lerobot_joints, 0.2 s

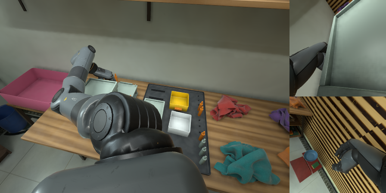R joints -28 54 46 118 76 -79 -9, 380 -562 292, 0 3 -100, 100 6 0, 28, tips 17 24 124, 25 69 125, 6 68 125, -13 41 67. L joints -46 43 72 59 94 -85 -85, -45 760 134, 3 4 -100, -100 -2 -3, 12, tips 17 -32 123, 25 -60 125, 6 -61 124, -14 -43 56. Torso joints 708. Base. Head 80 45. Camera 64 80 705, 12 69 -71, 99 -17 0
{"right_j1.pos": -28.4, "right_j2.pos": 53.9, "right_j3.pos": 46.4, "right_j4.pos": 118.1, "right_j5.pos": 75.9, "right_j6.pos": -79.2, "right_j7.pos": -8.9, "right_grip.pos": 29, "right_thumb_x.pos": 17.2, "right_thumb_y.pos": 24.4, "right_thumb_z.pos": 123.8, "right_index_x.pos": 25.5, "right_index_y.pos": 68.7, "right_index_z.pos": 124.6, "right_middle_x.pos": 5.6, "right_middle_y.pos": 68.3, "right_middle_z.pos": 124.5, "right_ring_x.pos": -13.1, "right_ring_y.pos": 40.6, "right_ring_z.pos": 66.8, "left_j1.pos": -46.3, "left_j2.pos": 43.1, "left_j3.pos": 71.8, "left_j4.pos": 58.6, "left_j5.pos": 94.4, "left_j6.pos": -84.8, "left_j7.pos": -85.0, "left_grip.pos": 13, "left_thumb_x.pos": 17.0, "left_thumb_y.pos": -31.5, "left_thumb_z.pos": 122.8, "left_index_x.pos": 24.7, "left_index_y.pos": -60.0, "left_index_z.pos": 124.5, "left_middle_x.pos": 5.6, "left_middle_y.pos": -60.6, "left_middle_z.pos": 124.3, "left_ring_x.pos": -13.6, "left_ring_y.pos": -43.0, "left_ring_z.pos": 56.2, "t1.pos": 708.3, "forward.pos": 0.0, "left.pos": 0.0, "turn_left.pos": 0.0, "pan.pos": 80.3, "tilt.pos": 45.2}

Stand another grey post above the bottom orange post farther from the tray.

{"right_j1.pos": -28.4, "right_j2.pos": 53.9, "right_j3.pos": 46.4, "right_j4.pos": 118.0, "right_j5.pos": 75.9, "right_j6.pos": -79.2, "right_j7.pos": -8.9, "right_grip.pos": 29, "right_thumb_x.pos": 17.3, "right_thumb_y.pos": 23.9, "right_thumb_z.pos": 123.0, "right_index_x.pos": 25.2, "right_index_y.pos": 68.7, "right_index_z.pos": 124.5, "right_middle_x.pos": 5.6, "right_middle_y.pos": 68.4, "right_middle_z.pos": 124.5, "right_ring_x.pos": -13.3, "right_ring_y.pos": 40.5, "right_ring_z.pos": 66.1, "left_j1.pos": -47.1, "left_j2.pos": 43.0, "left_j3.pos": 72.4, "left_j4.pos": 59.9, "left_j5.pos": 94.7, "left_j6.pos": -85.2, "left_j7.pos": -84.0, "left_grip.pos": 17, "left_thumb_x.pos": 17.0, "left_thumb_y.pos": -28.6, "left_thumb_z.pos": 122.8, "left_index_x.pos": 25.2, "left_index_y.pos": -64.5, "left_index_z.pos": 124.5, "left_middle_x.pos": 5.6, "left_middle_y.pos": -64.7, "left_middle_z.pos": 124.3, "left_ring_x.pos": -13.5, "left_ring_y.pos": -42.6, "left_ring_z.pos": 57.2, "t1.pos": 708.4, "forward.pos": 0.0, "left.pos": 0.0, "turn_left.pos": 0.0, "pan.pos": 80.3, "tilt.pos": 45.2}
